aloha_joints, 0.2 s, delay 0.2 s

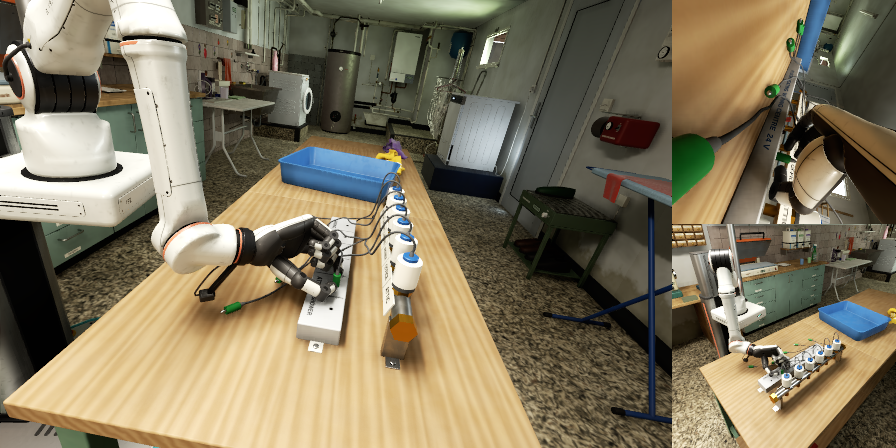R joints 38 48 122 92 85 92, 633 -180 51, 89 -25 -38, 31 95 10, 17, tips 24 39 156, 24 94 157, 9 62 105, -14 58 91, -31 56 83. Torso joints 501. Base. Camera 539 -713 421, 12 90 -42, 99 -7 12
[0.670, 0.843, 2.136, 1.609, 1.488, 1.608, 0.13, 0.024, 0.039, 0.156, 0.024, 0.094, 0.157, 0.009, 0.062, 0.105, -0.014, 0.058, 0.091, -0.031, 0.056, 0.083, 0.501, 0.000, 0.000, 0.000]

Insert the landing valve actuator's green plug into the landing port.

[0.678, 0.830, 2.158, 1.601, 1.495, 1.597, 0.11, 0.024, 0.040, 0.155, 0.024, 0.093, 0.157, 0.008, 0.062, 0.105, -0.014, 0.057, 0.093, -0.030, 0.056, 0.084, 0.501, 0.000, 0.000, 0.000]
